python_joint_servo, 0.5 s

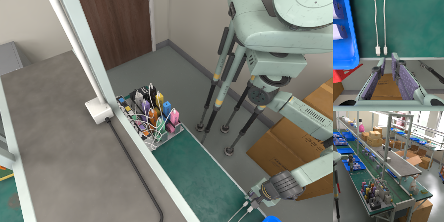R joints -50 90 83 114 87 95 -14, 675 -60 87, 1 -2 -100, -77 -64 1, 16. Torso joints 621. Base. Camera 831 -431 928, -57 -4 -82, -8 100 0
arm.servo_j([-0.867, 1.566, 1.452, 1.987, 1.525, 1.658, -0.248])
arm.gripper.move(0.016)
torso.move(0.621)
base.move(0.000, 0.000, 0.000)

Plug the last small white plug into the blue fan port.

arm.servo_j([-0.874, 1.545, 1.503, 1.975, 1.572, 1.637, -0.226])
